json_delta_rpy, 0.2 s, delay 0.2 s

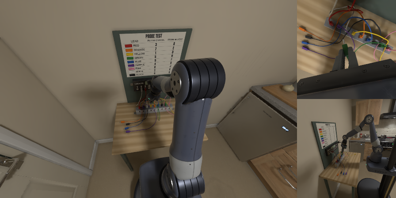R 531 47 1062, 24 11 -96, 64 -76 7, 12. Base. Head -8 45. Camera 21 142 1609, 70 -10 -71, -14 -99 0

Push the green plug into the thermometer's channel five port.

{"arm": {"position": {"x": 39.1, "y": -13.6, "z": 2.1}, "rotation": {"roll": 3.2, "pitch": -2.8, "yaw": -14.0}, "grip": 0.00}}
